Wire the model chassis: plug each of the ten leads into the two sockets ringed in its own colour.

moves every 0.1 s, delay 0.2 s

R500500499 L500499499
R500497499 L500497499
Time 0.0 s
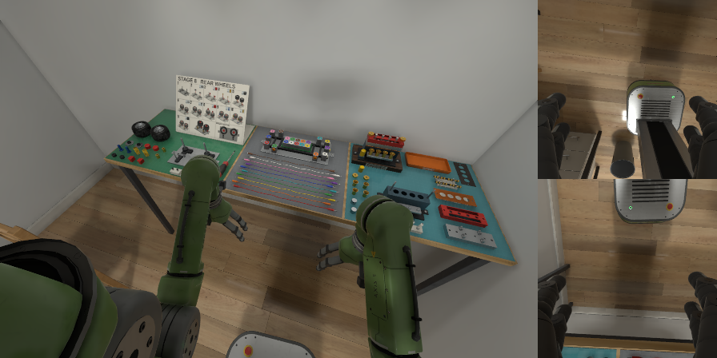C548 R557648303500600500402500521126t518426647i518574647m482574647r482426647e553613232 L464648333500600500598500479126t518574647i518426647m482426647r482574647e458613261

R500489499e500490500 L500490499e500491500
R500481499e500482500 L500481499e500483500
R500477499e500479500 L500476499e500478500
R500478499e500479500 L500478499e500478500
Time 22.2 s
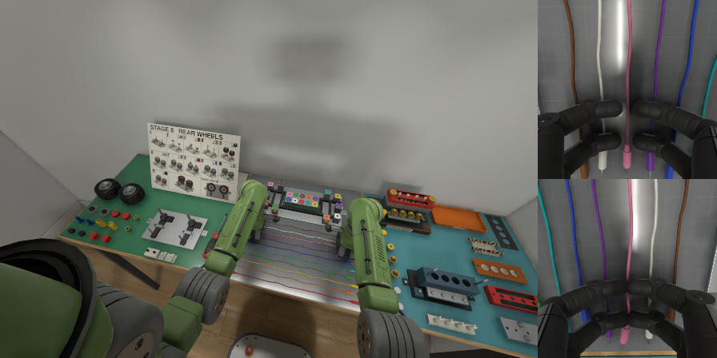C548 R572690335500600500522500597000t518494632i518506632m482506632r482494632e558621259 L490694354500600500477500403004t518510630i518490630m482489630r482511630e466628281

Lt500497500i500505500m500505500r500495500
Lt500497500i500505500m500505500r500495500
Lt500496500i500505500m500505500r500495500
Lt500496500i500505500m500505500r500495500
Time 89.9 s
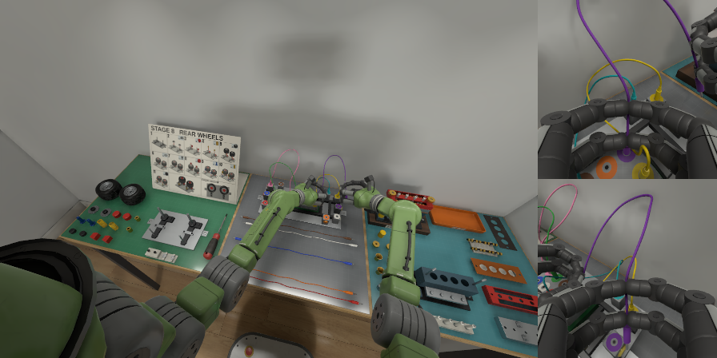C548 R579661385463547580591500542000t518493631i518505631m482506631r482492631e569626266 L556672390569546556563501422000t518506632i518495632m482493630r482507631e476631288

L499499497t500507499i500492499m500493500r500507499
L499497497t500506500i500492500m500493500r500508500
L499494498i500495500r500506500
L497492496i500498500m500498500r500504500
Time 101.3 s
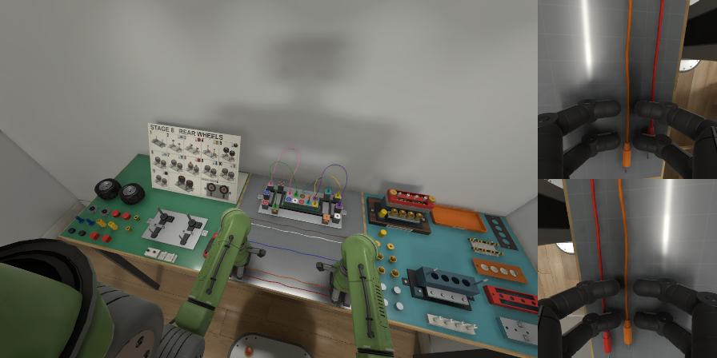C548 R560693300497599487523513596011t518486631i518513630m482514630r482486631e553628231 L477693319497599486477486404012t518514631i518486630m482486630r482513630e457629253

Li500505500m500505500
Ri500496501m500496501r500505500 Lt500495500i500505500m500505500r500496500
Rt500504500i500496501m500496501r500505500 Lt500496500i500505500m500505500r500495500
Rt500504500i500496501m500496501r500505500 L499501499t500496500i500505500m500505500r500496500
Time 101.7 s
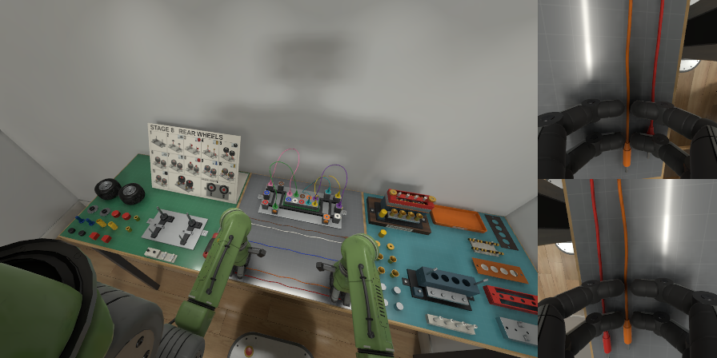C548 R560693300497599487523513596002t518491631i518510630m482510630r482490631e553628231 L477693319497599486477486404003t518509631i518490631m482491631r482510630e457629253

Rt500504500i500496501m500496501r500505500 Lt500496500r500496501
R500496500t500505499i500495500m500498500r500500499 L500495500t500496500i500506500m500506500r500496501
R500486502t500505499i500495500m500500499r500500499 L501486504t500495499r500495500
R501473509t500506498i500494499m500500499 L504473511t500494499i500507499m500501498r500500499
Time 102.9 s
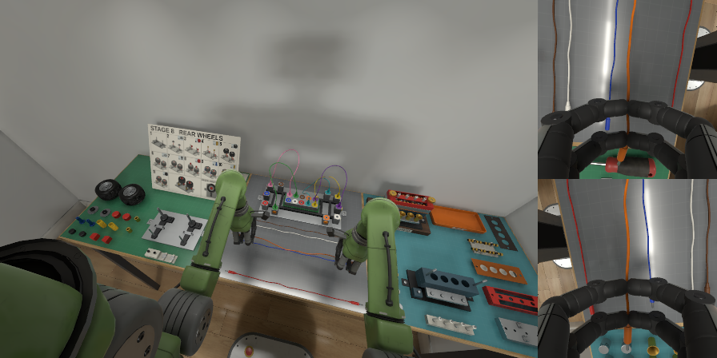C548 R562667318485599500535506593000t518494633i518506632m482507631r482494632e556620244 L486666339517598492489494401000t518505632i518494633m482494633r482507632e460620270

R504487521511512508500r500513492 L515484532505490486500t500491494i500513491m500513491r500487492
R504488522511512508500t500510493 L516486533505490486500t500490493i500514490m500515490r500486491
R503489523510512509500i500487491r500513491 L516488532504490486500t500489492i500516489m500517489r500484490
R503490522510512509500t500511492i500486490m500486491r500514491 L517489532505490486500i500517487m500518487r500483488
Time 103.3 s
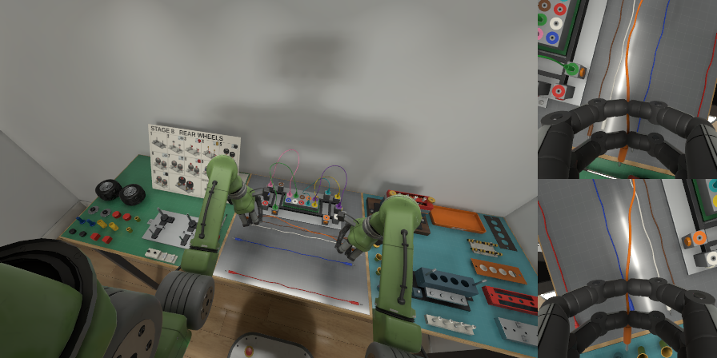C548 R564660329474595519552497586000t518494632i518506632m482507631r482494632e557620245 L493659354537593502503501400000t518505632i518494633m482494633r482507632e460619279

R504491522511512508500i500485490 L518490532505490486500t500488490i500519486m500519486r500482487
R504492522511512508500t500512491i500484489m500484489r500516489 L519491530505490486500
R504492522511512509500i500483488m500483488r500517488 L521491529505490486500
R503492522511512509500 L523492528505489486500
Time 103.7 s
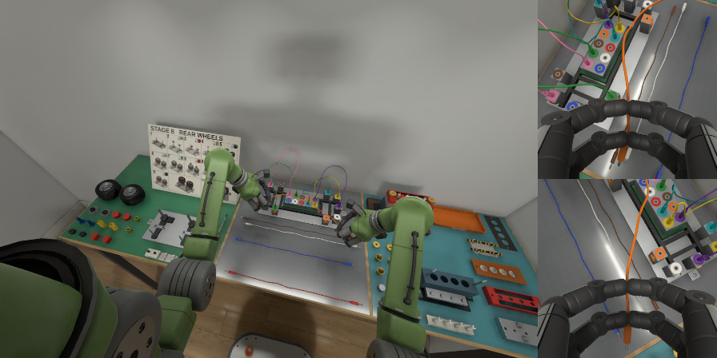C548 R565657339468587538567493574000t518495632i518506632m482507631r482494631e558622246 L502654368554583513518504402000t518505632i518494633m482494633r482507632e460619285

R503492522511512508500t500510492i500486491m500487491r500513491 L525493526505489486500
R503493522511512508500t500507494i500490494m500491494r500509494 L526494524505490486500
R503493522511512509500t500506496i500493496m500493496r500507496 L528494521505490486500
R502493522511512509500 L531495518505489486500
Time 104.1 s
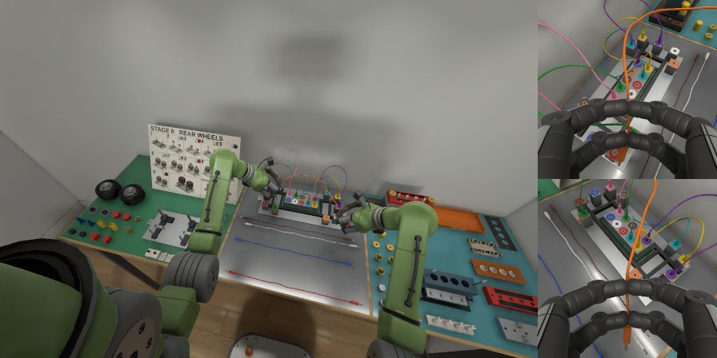C548 R566653350465575557580492560000t518495632i518506632m482507631r482494631e559625245 L513650381567569527534504406000t518505632i518494633m482494633r482507632e461621288

R501493521511512508500i500492495 L535497514505489486500
R500494521511512508500t500507495i500491495m500491495r500509495 L540498510505490487500
R498494522511512508500i500490494r500509494 L546501505504492489500
R492500523510511508500t500508494i500489493m500490494r500510494 L549508502503495493500
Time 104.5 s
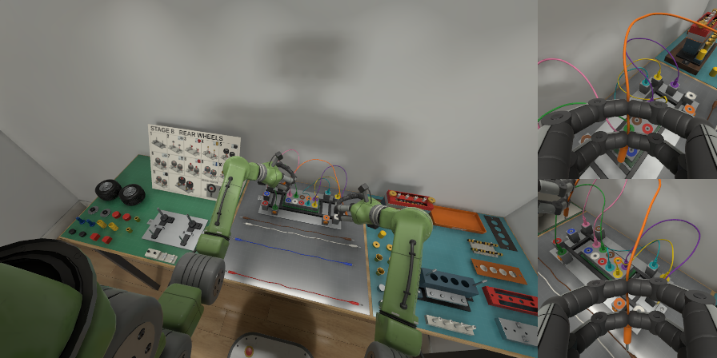C548 R567650361468560573590495543000t518494633i518506632m482507631r482494632e558628245 L528648389574553542549501413000t518505632i518494633m482494633r482507632e465624288

R483510523509510507500m500489493r500511493 L548517501502497496500
R480523518507507505500t500509493i500488492m500488492r500512492 L542526501
R485536510i500487492m500487492e497514500 L532535500e509502505
R491538504t500510492i500486491r500513491e499509501 L521534499e511507507
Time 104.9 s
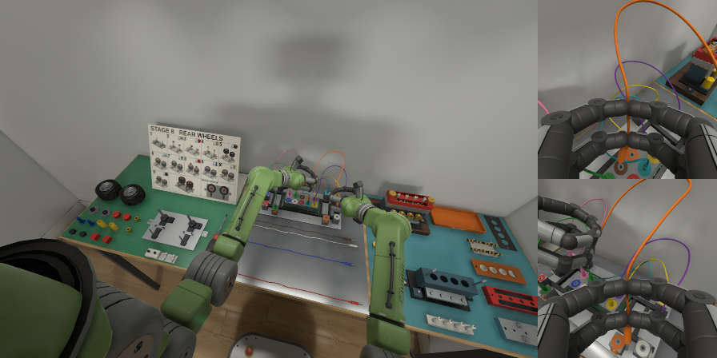C548 R562654371474547584595500530000t518495632i518506632m482507631r482494632e557631244 L548655391575546547553499415000t518505632i518494633m482494633r482507632e472626290

R495528501m500486491r500514491 L510527498
R498514499t500511492i500485490m500485490r500515490 L504515498
R499506498t500511491i500484489r500516489 Lt500490493i500514490m500515490r500486491
Rt500512491m500484489 Lt500493495i500510493m500511493r500490494
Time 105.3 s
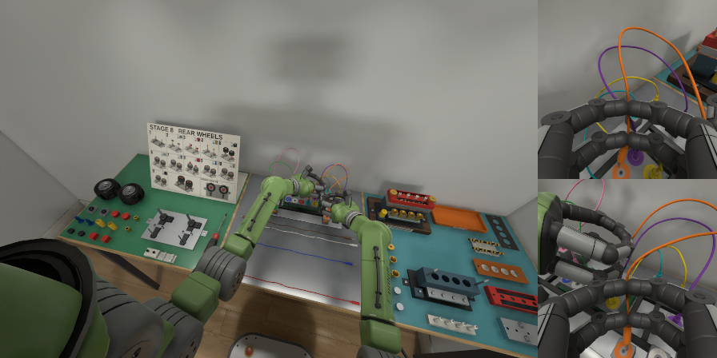C548 R560664372474547585596500529000t518495632i518506632m482507631r482494631e556632244 L554664391575546547553500415000t518505632i518494633m482494633r482507632e474626291

R499499499t500509493i500487492m500487492r500512492
Rt500507495i500491495m500492495r500508495
Rt500506496i500493496m500493496r500507496
hold
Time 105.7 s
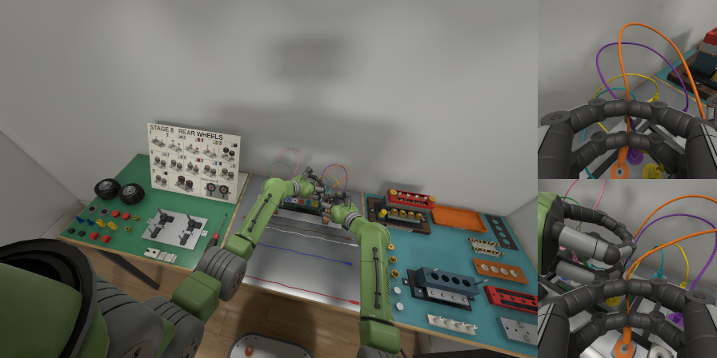C548 R560665372474547585596500529000t518495632i518506632m482507631r482494631e556633244 L554665391575546547553500415000t518505632i518494633m482494633r482507632e475626292

Ri500492495m500492495r500508495 L499500499
Rt500507495i500491495m500491495r500509495
Ri500490494m500490494r500510494 L500500499
Rt500508494i500489493
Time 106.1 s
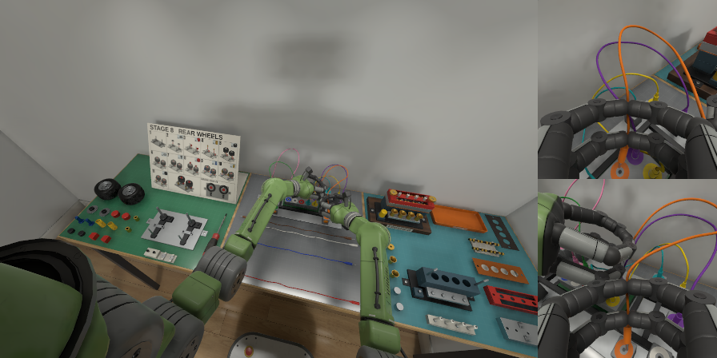C548 R560665372474547585596500529000t518494632i518506632m482507631r482494632e556633244 L554665391575546547553500415000t518505632i518494632m482494633r482507632e475626292

Ri500488493m500489493r500511493
Rt500509493i500488492m500488492r500512492 L499499499
Ri500487492m500487492r500513492
Rt500510492i500486491r500514491
Ri500485490m500486491
Rt500511492m500485490r500515490
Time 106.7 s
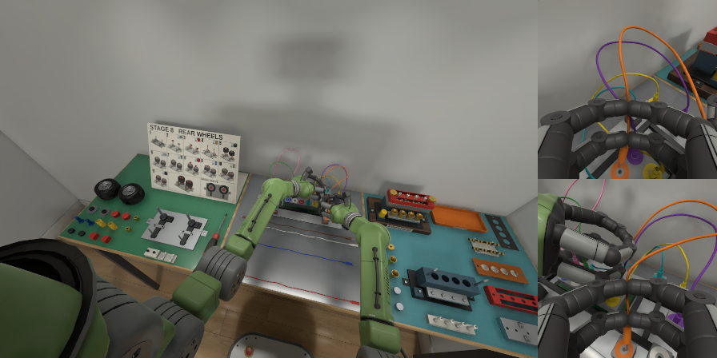C548 R560665372474547585596500529000t518495632i518506632m482507631r482494631e556633244 L554665391575546547553500415000t518505632i518494632m482494633r482507632e475626292

Rt500512491i500484489m500484489r500516489
hold
Rt500510492i500486491m500486491r500514491
Rt500507494i500490494m500490494r500510494
Rt500505496i500493496m500493496r500507496
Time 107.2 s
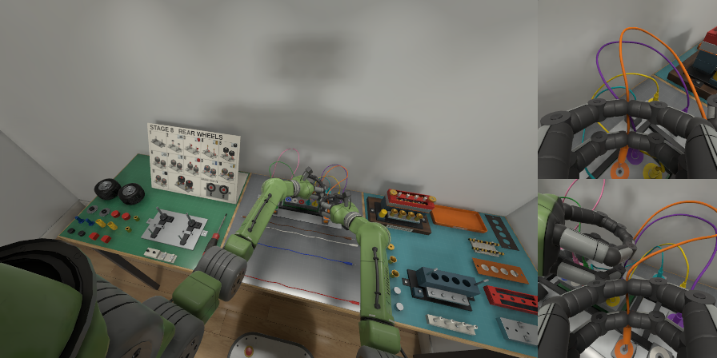C548 R560665372474547585596500529000t518495632i518506632m482507631r482494631e556633244 L554665391575546547553500415000t518505632i518494632m482494633r482507632e475626292

hold
Rt500506496
Rt500507495i500492495m500492495r500508495
R499500499i500491495m500491495r500509495 L499500499
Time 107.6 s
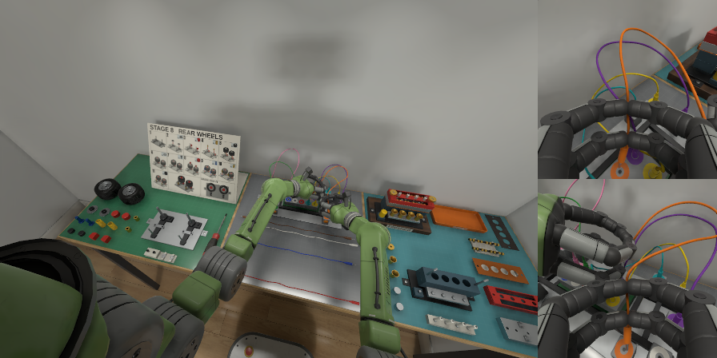C548 R560665372474547585596500529000t518494632i518506632m482507631r482494632e556633244 L554665391575546547553500415000t518505632i518494632m482494633r482507632e475626292

R497504499t500508495i500490494m500490494r500510494 L498503498
R496507499t500508494i500489493r500511493 L498505497
R497507499t500509494i500488493m500489493 L498505497
R498505499t500509493i500487492m500488492r500512492 L499504498
R499503498t500510493m500487492r500513492 L499504499i500512492m500512492r500488493
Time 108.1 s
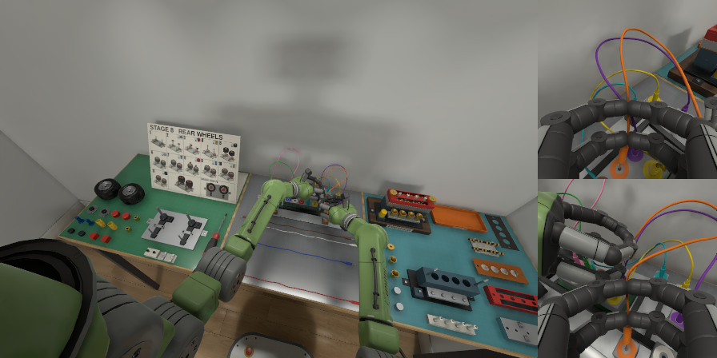C548 R559667372474547585596500529000t518494632i518506632m482507631r482494632e556633244 L554667390575546547553500415000t518505632i518494632m482494633r482507632e474627291

R500502497t500510492i500486491m500486491r500514491 L498503499t500491494i500513491m500514491r500487492
R501501494 L495502499t500490493i500515490m500515490r500485491
R501501491t500511492i500485490r500514490 L492502498t500491494i500514491m500514491r500486492
R501502490m500485490r500515490 L491503497t500494496i500510494m500510494r500491495
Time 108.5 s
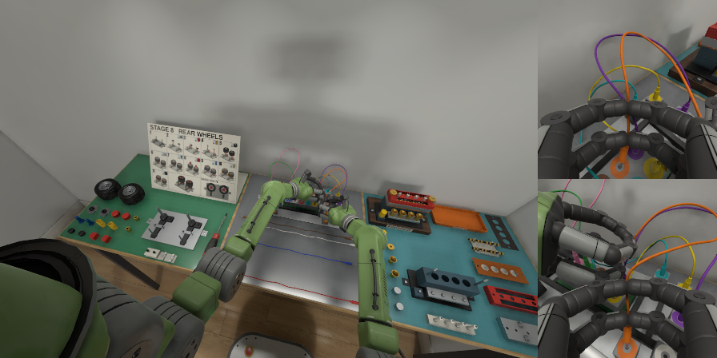C548 R559668372474546585596500529000t518495632i518506632m482507631r482494632e556633244 L553668391575546547553500415000t518505632i518494632m482494633r482507632e474627291

R500504490t500512491i500484489m500484489r500516489 L492504497i500509495m500509494
R500506491i500483489m500483489 L493506498
R501509493i500483488r500517488 L494509498i500510494m500510494
R501513495 L496513498t500493495i500511493m500511493r500490494
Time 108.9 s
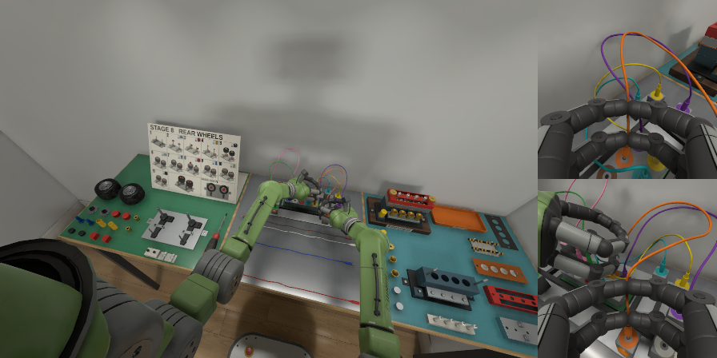C548 R560668369474546585596500529000t518495632i518506632m482507631r482494631e556634242 L550667391575546547553500415000t518505632i518494633m482494633r482507632e473628291

R500515497 L498514498m500512493r500489494
R499518496 L498518497t500492494i500512492m500513492r500488493
R499519496t500511492i500485490m500485491r500515491 L499519497i500513492r500487493
R500516498t500508494i500489493m500489494r500511494 L499519497t500491494i500514491m500514491r500486492
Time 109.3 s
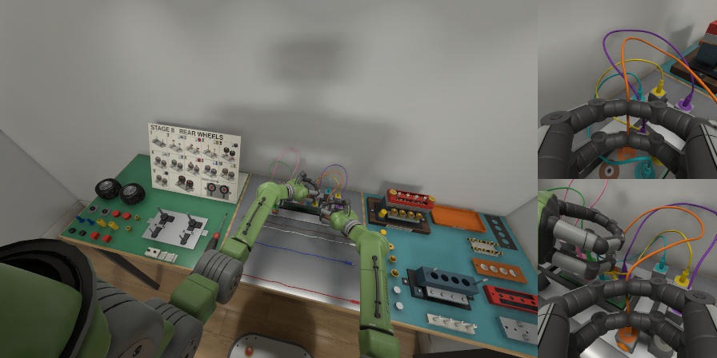C548 R560670369474545585596499529000t518495632i518506632m482507631r482494631e556634242 L550670392575545548553500415000t518505632i518494633m482494632r482507632e473629292

R500517498t500505496i500493496m500493496r500507496 L500516498t500490493i500515490m500515490r500485491
Lm500516490
Lt500489492i500516489m500517489r500484490
R499517497 Lr500483490
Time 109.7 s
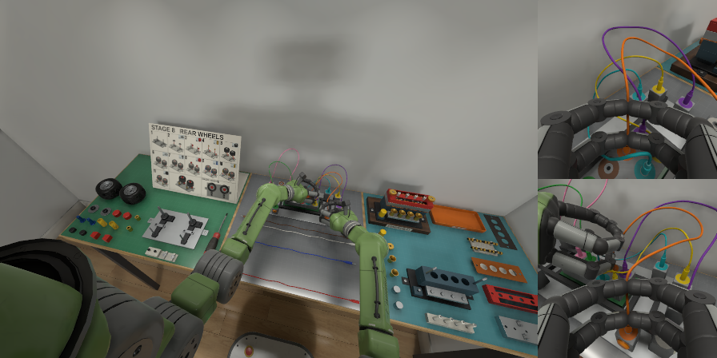C548 R561670370474545586596499529000t518494632i518506632m482507631r482493631e556635243 L550670392575545548553501415000t518505632i518494633m482494632r482507632e473629293

Lt500488491i500518487m500518488r500482489
R499515497m500493497r500507497 L500515498t500489491i500517488r500483489
R499510497t500501497i500497497m500497498r500502498 L499510498t500495494i500510492m500510492r500490493
R499505497t500495498i500504499m500503500r500496500 L499505498t500504497i500499496m500499496r500501497
R500502498t500492498i500508499m500506500r500493500 L500501498t500508498i500492498m500492498r500507499
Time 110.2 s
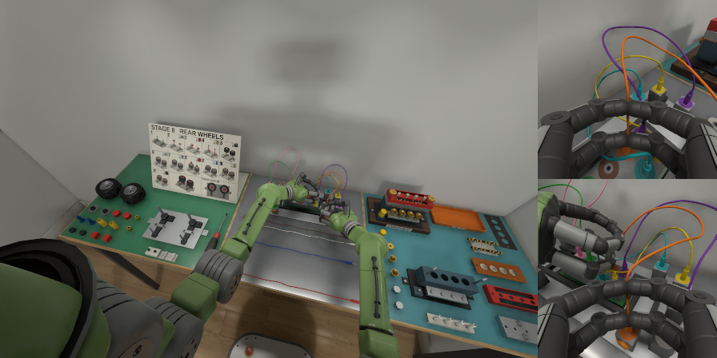C548 R560670369474545585596499529000t518494632i518506631m482507631r482494631e556634242 L549670391575546548553500415000t518506632i518494632m482494632r482507632e473629292

R500496499m500506499r500493500 L499498498t500508500i500491499m500492499r500508500
R499493498m500505500 L499496497i500492501m500492501r500508501
R498494496m500502500r500498500 L498494497i500497501m500494501r500507501
R500492494 L496491495
